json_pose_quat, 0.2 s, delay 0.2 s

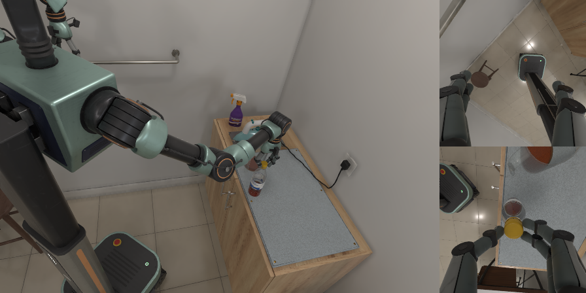R 558 -499 219, 0 0 -100, 82 -57 0, 27, tips 0 -22 145, 12 23 147, -12 20 146. L 314 326 509, 0 0 -100, 0 -100 0, 126, tips 0 75 145, 12 -74 147, -12 -74 147. Camera -256 -635 1055, 65 29 -70, 51 -85 12
{"right": {"position": [0.558, -0.499, 0.219], "rotation": [0.002, -0.887, -0.462, 0.001], "gripper": 0.027, "thumb": [0.000, -0.022, 0.145], "index": [0.012, 0.023, 0.147], "middle": [-0.012, 0.020, 0.146]}, "left": {"position": [0.314, 0.326, 0.509], "rotation": [0.000, -1.000, 0.000, 0.001], "gripper": 0.126, "thumb": [0.000, 0.075, 0.145], "index": [0.012, -0.074, 0.147], "middle": [-0.012, -0.074, 0.147]}}

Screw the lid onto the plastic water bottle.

{"right": {"position": [0.559, -0.500, 0.219], "gripper": 0.036, "thumb": [0.000, -0.027, 0.145], "index": [0.012, 0.026, 0.147], "middle": [-0.012, 0.025, 0.146]}}
